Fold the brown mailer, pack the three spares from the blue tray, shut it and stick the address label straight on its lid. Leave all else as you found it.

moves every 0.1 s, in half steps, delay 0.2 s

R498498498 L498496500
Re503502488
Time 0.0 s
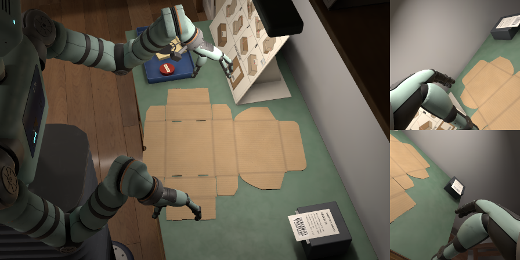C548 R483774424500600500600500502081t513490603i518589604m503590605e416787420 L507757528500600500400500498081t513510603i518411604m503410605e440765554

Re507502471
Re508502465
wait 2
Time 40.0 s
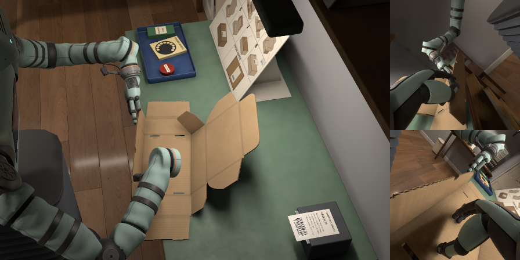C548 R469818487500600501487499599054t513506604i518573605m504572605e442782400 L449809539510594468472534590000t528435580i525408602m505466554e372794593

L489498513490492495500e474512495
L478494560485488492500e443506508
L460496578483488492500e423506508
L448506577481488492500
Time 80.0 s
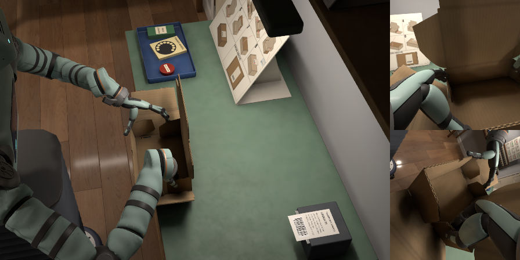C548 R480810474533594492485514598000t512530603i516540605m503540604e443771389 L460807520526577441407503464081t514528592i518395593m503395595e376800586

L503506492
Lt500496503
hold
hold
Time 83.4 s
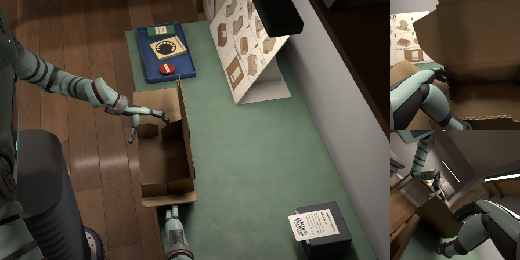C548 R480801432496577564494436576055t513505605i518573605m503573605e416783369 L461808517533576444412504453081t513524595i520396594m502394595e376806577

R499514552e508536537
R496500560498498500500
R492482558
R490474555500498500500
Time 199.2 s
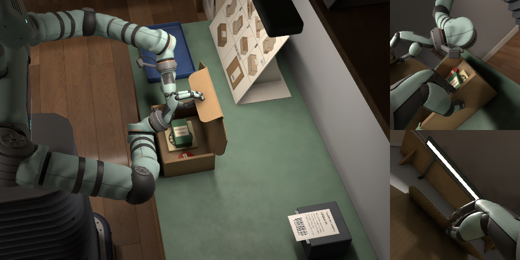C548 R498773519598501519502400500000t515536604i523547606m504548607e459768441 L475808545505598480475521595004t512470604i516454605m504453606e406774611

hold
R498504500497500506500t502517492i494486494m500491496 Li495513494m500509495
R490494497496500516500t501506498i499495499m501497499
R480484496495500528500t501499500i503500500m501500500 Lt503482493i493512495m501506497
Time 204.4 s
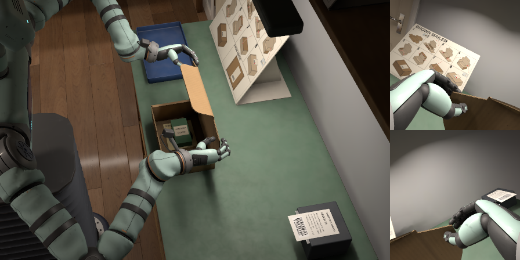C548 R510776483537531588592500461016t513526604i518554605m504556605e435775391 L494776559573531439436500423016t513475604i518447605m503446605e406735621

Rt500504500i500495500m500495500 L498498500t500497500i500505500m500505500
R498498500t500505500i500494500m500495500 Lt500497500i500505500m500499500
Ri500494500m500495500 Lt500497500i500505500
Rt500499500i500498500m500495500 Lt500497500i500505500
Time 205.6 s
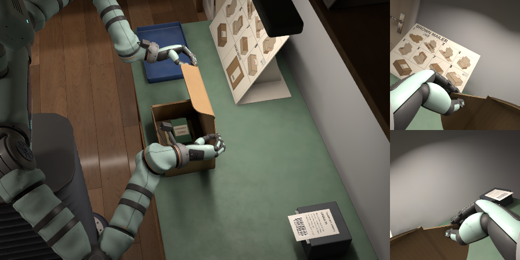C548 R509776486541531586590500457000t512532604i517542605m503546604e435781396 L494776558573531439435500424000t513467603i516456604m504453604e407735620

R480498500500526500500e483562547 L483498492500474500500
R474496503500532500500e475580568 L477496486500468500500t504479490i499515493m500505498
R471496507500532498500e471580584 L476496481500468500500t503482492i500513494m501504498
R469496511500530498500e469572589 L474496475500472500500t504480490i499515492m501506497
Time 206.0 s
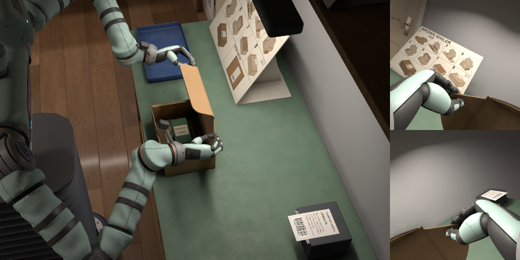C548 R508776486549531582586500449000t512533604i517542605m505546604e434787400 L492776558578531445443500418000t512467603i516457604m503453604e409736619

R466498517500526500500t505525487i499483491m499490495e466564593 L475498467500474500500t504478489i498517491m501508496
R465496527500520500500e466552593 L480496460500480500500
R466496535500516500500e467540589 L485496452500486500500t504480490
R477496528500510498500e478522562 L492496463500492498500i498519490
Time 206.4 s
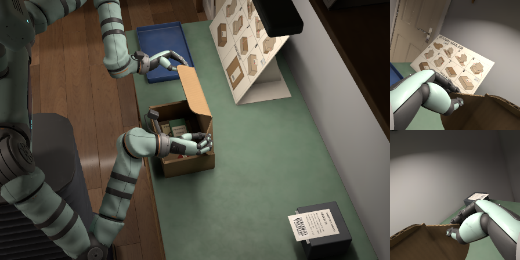C548 R502776487565531569573500431000t512535603i517544605m504546605e427803418 L487776554588531464462500407000t512464602i518456605m504452604e419737611

R488498515m501494497
L499498492502500500500t503478489m500503499
R497498506502498500500
hold
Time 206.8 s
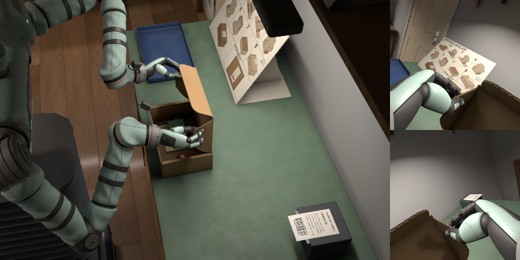C548 R498776491571531563566499425000t514534604i518544605m503543603e421808431 L485776548591531471469500405000t514466603i518456605m504456603e426736603

Lt502478489i498517491m500502499
R492498515t501521490i499485493m500496498 L502498484t501482492i499514493m500501500
R487500527t500518492i499487494m500497498 L501500470t501486493i499512494m500499500
R476508524500496500500t500515494i500488495m500498499 L489508469500504500500t501488495i500511496m500499501
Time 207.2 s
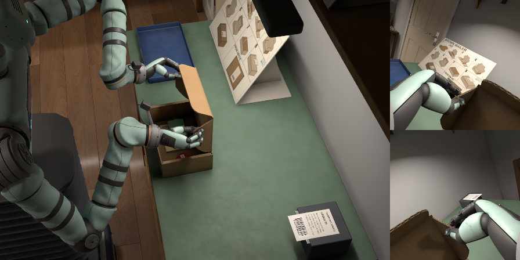C548 R498776491571531563566500425000t514534604i518544605m504544603e421808431 L485776548591531471470500405000t514466603i518455605m504456603e427736603

R466518515500492500500t499512495i500487495 L474518475500506500500t500491497m500501500
R461526506502490500500t497511496i497486495m500494498 L468524481500510500500t498493497i498514495m500503499
R460534500502488502500t497510496e456516473 L465532484500512500500t498493498i498514495e505516494
R464540500500486502500m500494497e453514467 L465538488500512500500
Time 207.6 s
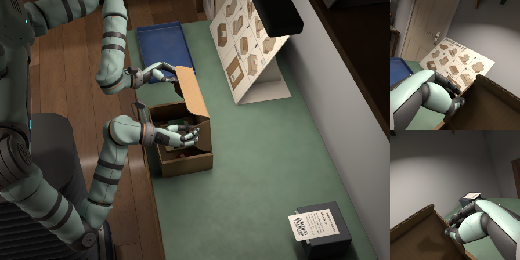C548 R493778494572531563566499425002t516534604i520549607m504548605e418810433 L482778544591531471470500405002t515466603i519450606m504451605e430737599

R466542499500486502500t499510496i500486495e460508458 L467540491500512502500t499492498m500502499
R470546497500488502500e460504458 L471544493500510502500t500492497
R474548495500488502500m501495498e453504463 L473546493500510502500i500513495
R478548496500488502500m501497499e458500462 L476548496500512500500t502491497
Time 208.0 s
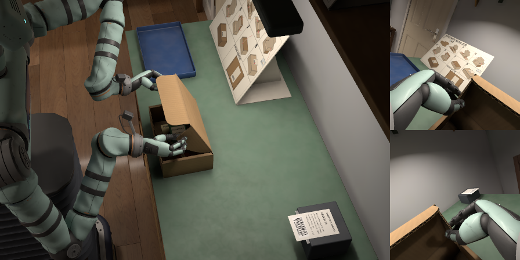C548 R484785492568530567571499429004t512532604i517549607m503547605e408813426 L474785543589530466464500407004t512468604i517450606m503452604e431740598

R481550494500488502500e470496457 L480550498500512500500t502491497m500501500
R488536499500490502500t502512496e485494466 L486534497
R496516502e498496484 L494514495500506502500
hold
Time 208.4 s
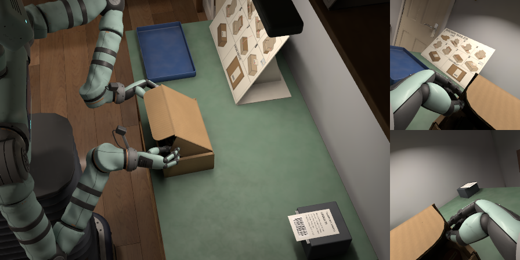C548 R479796490563531571575500434004t511531604i520548607m504547605e399813417 L468796543587530460458500409005t512469604i519451606m503452604e430747598

Rt504513496
Rt504511497i498488496
Rt502505498i499495498m500499499 Lt504490497
R500500500t499500500i499500500m500501500
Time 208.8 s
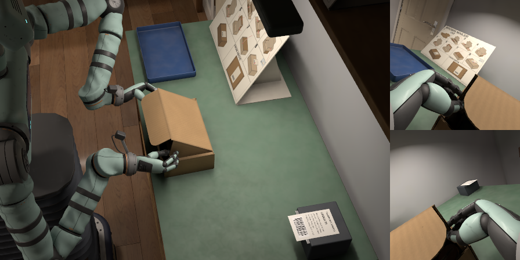C548 R479798489562531572576500435004t511530604i520548607m504547605e398813416 L468798543586531459457500410005t512469604i519451606m503452604e429749598

R502498498t499499500i500501500
R502498498500498500500t499500500
R502498496m500502501
R502498496t500498499i500502499m500503500
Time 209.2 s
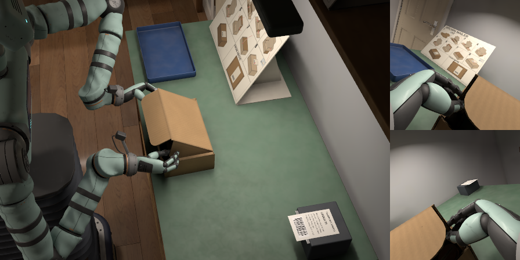C548 R479798489562531572576500435007t511529605i520549607m504547604e398813415 L468798543586531459457500410005t513469604i519451606m503452604e429749598

R494498495500492500500t500496499i500508499m500505500 Lt502492497
R484498494500482500500t501499500i499504499m499500500 Lt502495499i498510497
R475498491500478500500t501494500i498506500m500505501 Lt501497499i498509497m500499500
R469498487500476500500m500505500e504468436 Li498508497
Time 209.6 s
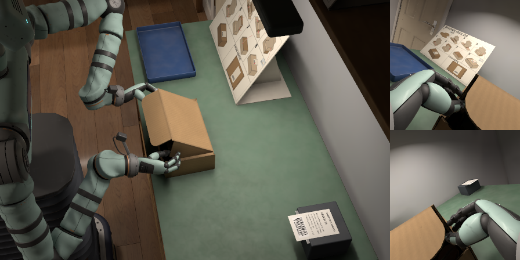C548 R479798489560531574578500437012t511526604i520551606m504550605e398812413 L468798542586531459457500410005t513470604i519452606m503453604e430749598

R480494478498472500500t501498500i499502500m500505500e520450418 Li499507498
R497490466494468501500i500500499m500502500 Lt501495499
R506486460490466503500t501498500i500502499m500504500
R506482464487466505500i500502500m500503500
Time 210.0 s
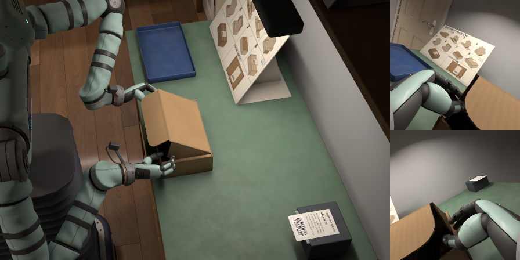C548 R474798486545532584588500453022t512522604i518557606m504555605e400805398 L468798542586531458456500410006t513471605i517454606m503452604e429749598

R509474475485468505500t500498500
R511468487484470502500
R513464495480470502500
R512464499480470502500t500499500i500501500m500501500 L498498500
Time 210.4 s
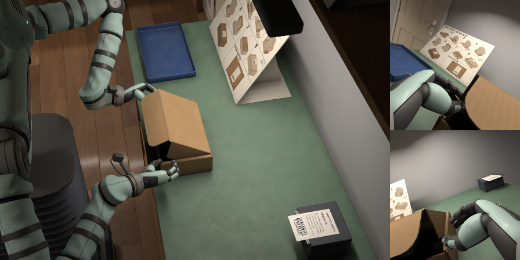C548 R475795479521541589597499477026t513520604i518559605m504558605e410783379 L468798542586531458456500410006t514472605i518453606m503452604e429749599

R512464499480470500500t500498500i500502500m500502500
R512464499478472500500m500502500
R512460503478474498500 Lt501494498
R511454509477478494500
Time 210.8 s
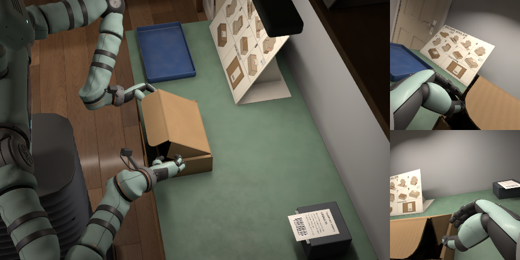C548 R478788478501554584600499500027t513519604i518559605m504559605e423758374 L468798542586531458456500410006t514472605i518454606m503452604e429749598

R511448515475482487500t500497500i500503500m500503500e532432517
R508444521476484481500t500499500i500501500m500501500
R508444523474484479500t500497500i500503500m500503500
R508444523474484481500
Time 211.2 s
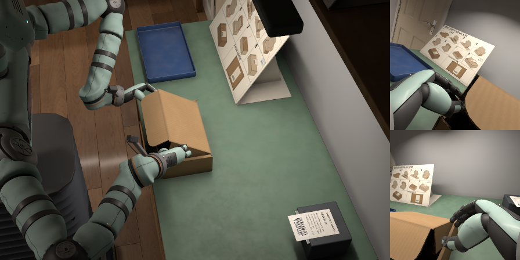C548 R480779479491568572598495517031t513518604i518561606m504561605e431739377 L468798542586531458456500410006t514471604i518454606m503452604e429749598

R504460517481488486500
R499482508
Rt500499500
hold
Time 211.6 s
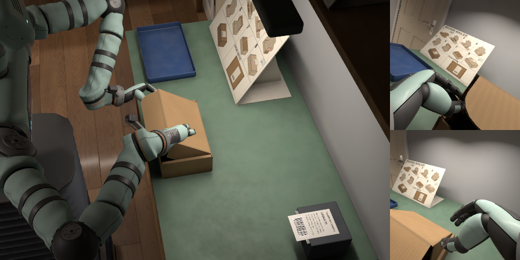C548 R482769483494581558595486529036t512515604i518564606m504564605e436732381 L468798542586531458456500410006t514471604i518454606m503452604e429748598

hold
hold
R498498502
hold
R498496502
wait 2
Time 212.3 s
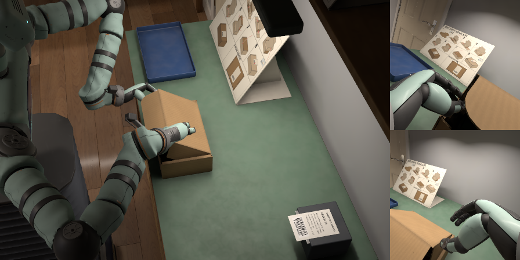C548 R482769483494581558594486530037t512515604i518564606m504564605e436732382 L468798542586531458456500410006t514471604i518454606m503452604e429748598

R477508532496506498500
R457516564495510493500t500497500i500503500m500503500
R454514576495512491500
R454514574495512489500m500502500
R454516574495512491500t500498500i500502500m500502500 Lt500495499
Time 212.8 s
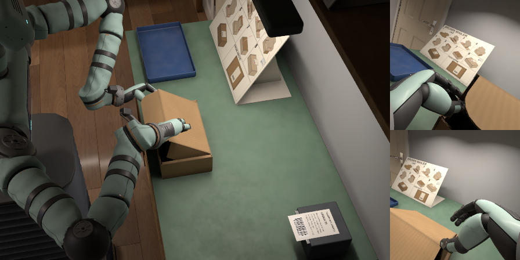C548 R478771490498583556595485527038t512514604i518565606m504565605e442737386 L468798542586531459456500410006t514471604i518454606m503452604e429749598

R460518574495510493500e558536598
R472524574496506496500e545534595
R483530569e530538581 Lt500496499i500504498
R493532546 L498498504t500498499i500501499
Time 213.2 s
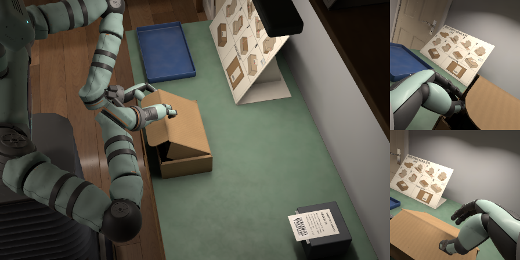C548 R469775507507585553596480519044t512511604i518568606m503568605e456746405 L468798542586531458456500410006t514472605i518454606m503452604e429748598

R500528520 L499498506t500500499i500499500
R501516506 L499496506t500501500i500498500m500498500
L497496508500502500500t500502500i500498500m500497500
L490498503500512500500t500502500i500497500m500497500
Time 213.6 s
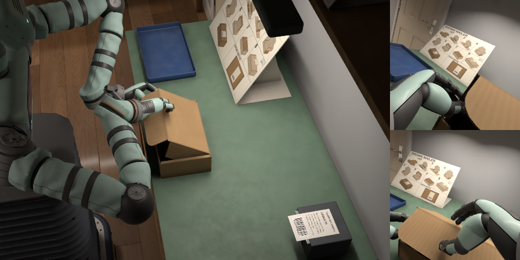C548 R468782517508585552596479518044t512511604i518568606m503568605e460753418 L468798543585531458456500410007t514473604i518454605m503452604e429748599

Rt500499500 L480498500500520500500t500502500i500497500m500497500
L472498499500524500500t500505500i500491500m500495501
L468496503500526500500t499503500
L474490517504532502500t499501500i500495500e459456546
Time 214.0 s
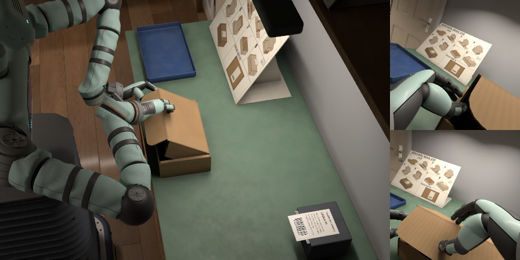C548 R468783517509585552596479518045t513511604i518568606m504569605e460754418 L466798543582531452449500414013t514476605i518451605m503449604e426747603

L483488532508536505500m500498500
L492488537507534507500e426440561
Rm500499500 L504488537509534507500e416450558
L525490533514536505500e432454539
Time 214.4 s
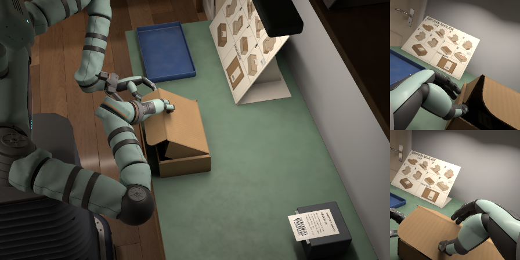C548 R468783518508585552596479518046t513510604i518568606m504569605e460754418 L461797547568534435430501428022t513478605i518444605m503444605e417739614

L545494529516534506500
R498498498 L557494528518532506500
L560494526519534506500
L558494522520534504500
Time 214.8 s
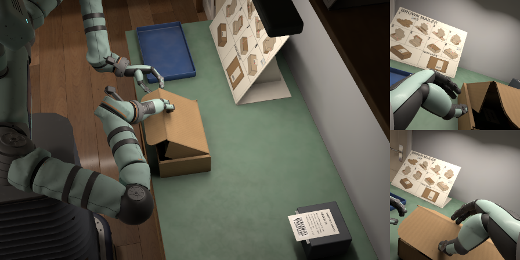C548 R468783518509585552596479518046t513510604i518568606m504569605e460754418 L466796554548543423414503448022t513478605i518444605m503444605e403729622

Rt500501500 L559496516520532504500
L560500502518532506500
Rm499499500 L560502488518532506500e527534491
L554504483516526504500e554502467
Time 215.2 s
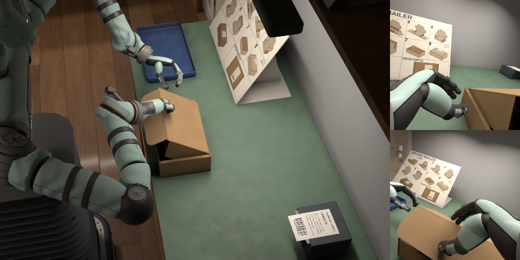C548 R468783518509585552596479518046t513510604i518568606m504569605e460754418 L479796559526555421404505472022t513478605i518444605m503444605e403725621

Rm499498500 L548502485514520503500e572460443
L544500480514522503500e580450426
L550502479516528504500e581460412
Rm500498499 L555504473518530504500e578482407
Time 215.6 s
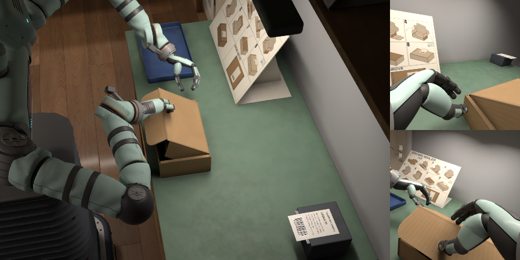C548 R468783518509585552596479518045t513510604i518568606m503569605e460754418 L491797557508565424400504493022t513478605i518444605m503444605e414725614

L551512457516522504500e564512422
L542524440510514503500e550538439
L533536427e541552448
Rm501499500 L526538424e535554453
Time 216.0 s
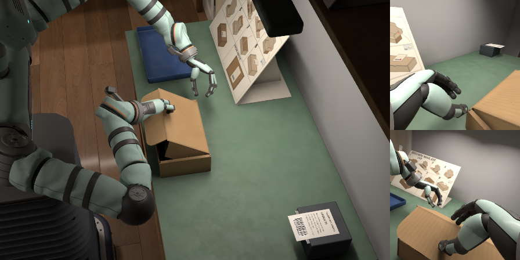C548 R468783517509585552596479518045t513510604i518568606m503568605e460754418 L502800550491573432401501514022t513478605i518444605m503444605e429721596

L513522453
L502504484
Rm500500501
hold
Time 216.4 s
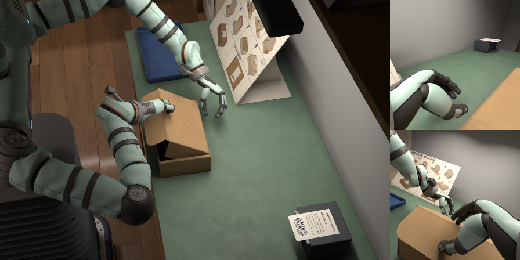C548 R468783517509585552596479518045t513510604i518568606m504568605e460754418 L509807537489574434401500516022t513478605i518444605m503444605e436729587

hold
hold
L498498500
R498498498
hold
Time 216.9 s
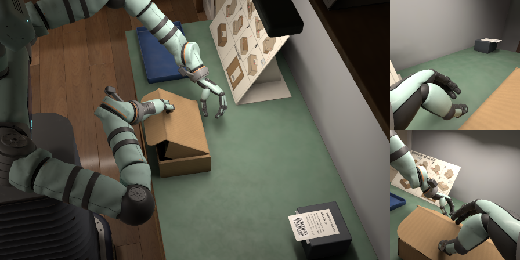C548 R468783517509585552596479518045t513511604i518568606m504568606e460754418 L508807537489574434401500516022t513478605i518444605m503444605e436729587

Rm499500499
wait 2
R498502502501502490500 L492498497
R494508503505504474500 L485498492
R492510503507504467500t499500500 L485498492
R492508501508502463500m501500501e489540507
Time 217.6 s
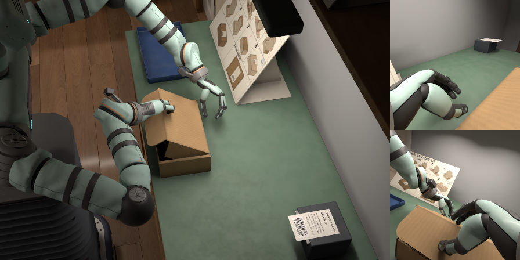C548 R468784517514584553595474517045t513510604i518568606m503568605e460755418 L508807536489574434401500516022t513478605i518444605m503444605e436730588

R494510501506500462500e492532503
R500512500506500462500e490530503
R508514501505500470500m500499500e492520499
R514516503504500484500e498506500
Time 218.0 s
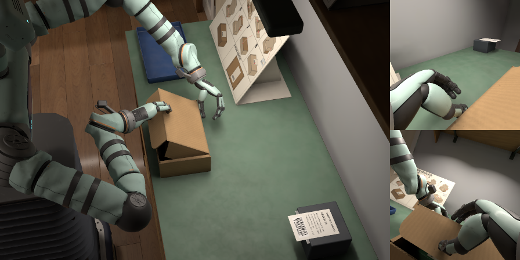C548 R468786518536574556584448514045t513511604i518568606m504569606e458764420 L506807536489574434401500516021t513478605i518444605m503444605e435729589

R522516504500500504500
R528516505496500522500
R522518504496500518500
R506522501500500498500
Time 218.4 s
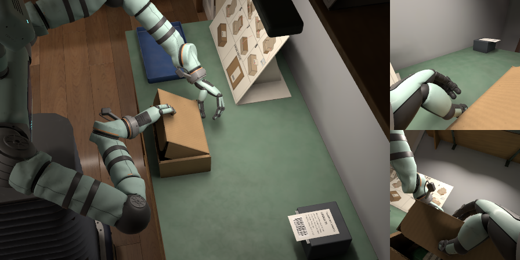C548 R472789518540572557582444513046t513510604i518568606m504569606e457766419 L506807536489574434401500516021t513477605i518444605m503444605e435729589

R492524497503500488500
R488522497e492520503
R490518499t498502501e498510504
R494508499t498503500m499498499
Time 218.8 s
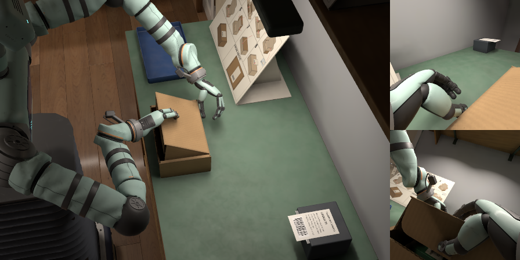C548 R473794519540572557582444513048t513508604i518568606m504570606e456767419 L506807536489574434401500516021t513477605i518444605m503444605e435729589

Rt499506500i499497500
Rt500510499i499495499
Rt500509499m500496500
hold
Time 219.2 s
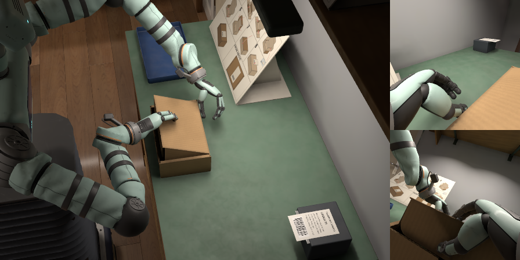C548 R472796518540572557582444513049t513508605i518567606m504571605e456769419 L506807536489574434401500516021t513477605i518444605m503444605e435729589

Ri500497500
R498500500500500502500
R498502500497502514500
R496504500495502528500t500506500
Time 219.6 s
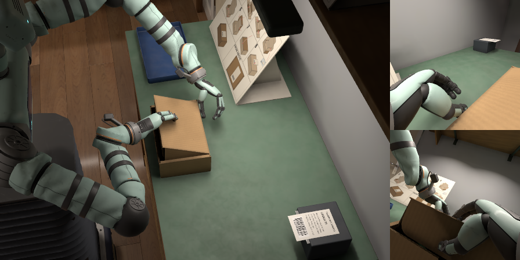C548 R472796518540572557582444513047t513510604i518567605m504571605e456769419 L506807536489574434401500516021t513477605i518444605m503444605e435729589

R496502500493500533500t500504500i500498500m499497500e510474501
R498502500490500535500t500503500i500500499
R500500502490502537500t500503500i500501500m499497500 Lt501501500
R500500502490502537500t500503500i500502500e513464507
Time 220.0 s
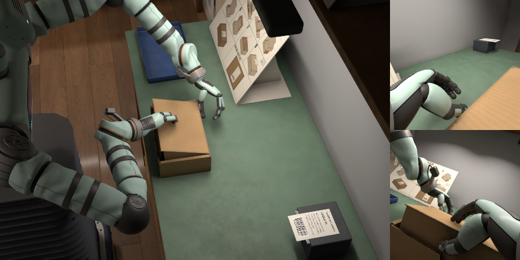C548 R471797518525580554591461515046t513509604i518564605m504571605e457766419 L506807536489574434401500516021t512477605i518444605m503444605e435729589

R500502502490502535500
R498504502489500533500t500503500i500500501
R498508502487500533500i500499500
R498510502487500531500t500503500i500501500m500496500
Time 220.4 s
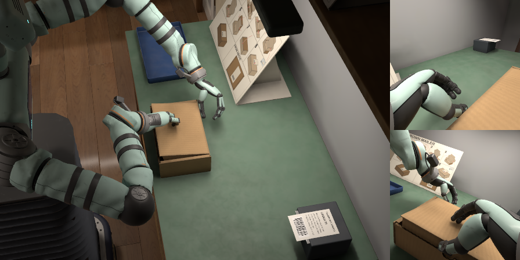C548 R471798519503588548598488515046t513510605i518566605m504571605e459759421 L506808536489574434401500516021t513478605i518444605m503444605e435729589

R498506500492500519500t500499500i500503500m500497500
Rm500497500
Lt499500500
Rm499497500
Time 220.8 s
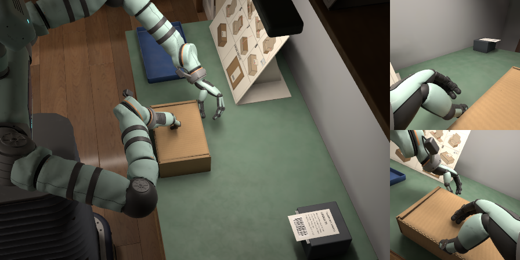C548 R470800519487590541599507515044t513512605i518567605m504570605e461754423 L506808536489574434401500516022t513478605i518444605m503444605e435729589

R498498500
hold
L498496498
L498494498
hold
R496498500m500500501
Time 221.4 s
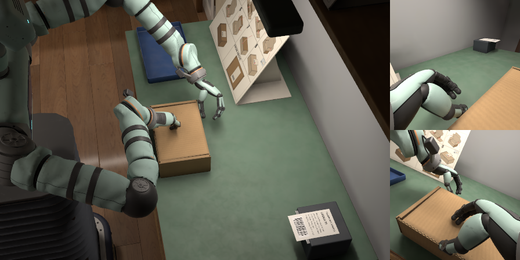C548 R470800519487590541599507515044t513511605i518568605m503567605e461754423 L506807535489574434401500516022t512478605i518444605m503444605e435729589

hold
hold
R501490494499502492500 L500492500506508497500
R503478486494504477500t500501500m500498500 L506486499513520489500
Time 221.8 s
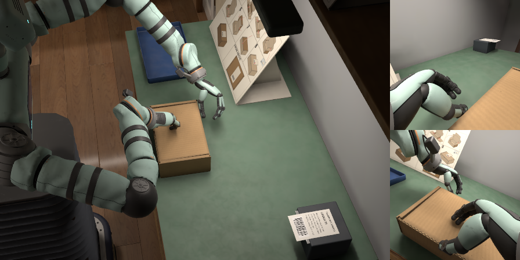C548 R470800519488590541599506515045t513511605i518568605m503568606e461754423 L506807535489574434401500516022t512478605i518444605m503444605e435729589

R506468481493506467500t500502500i500499500 L508478497518526486500
R506466481494508463500t500506499i500496499m500497499 L505472494520526486500e508486477
R504470478492508463500t500502500i500497500m500499500 L502466496522526486500t500503500i500497500m500497500e503484486
R502476476492506463500t500503500i500498500m500498500 L500462500522528484500e501482490
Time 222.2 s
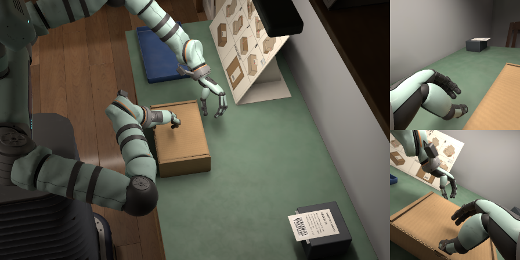C548 R472795515506592538599489512042t513512605i518568605m503566606e461753423 L508804535486581444405505531022t512478605i518444605m503444605e437726585

R501482472491506465500t500506500i500496500m500496500 L498462502520528486500
R499488468493506465500t500501500i500499500m500499500 L496458502520528486500
R496494463494506463500t500505499i500496499m500498499e485550486 L490462501520528486500e496478496
R496496461492508463500t500499500i500499500m500499500e476572479 L482466500520526486500
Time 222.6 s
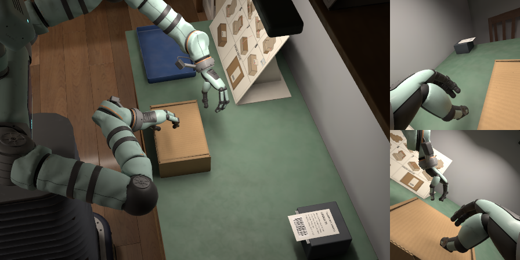C548 R474791509533589531592463509033t513517604i518563605m503563605e461753424 L508797536486591460415509551027t512481605i518441605m503441605e436721583

R496498461491508465500i500500501m500499500e474564479 L470474501520526486500t500503500i500497500m500497500
R496498463491508465500t500503500i500498500m500499500e474550477 L460476502520528486500
R498498464492508463500t500502500i500498500m500498500e478538478 L453480503520528486500
R498498464494506463500t500502500i500498500m500499500e482526476 L451482503520528486500t501500500i499500500m500500501
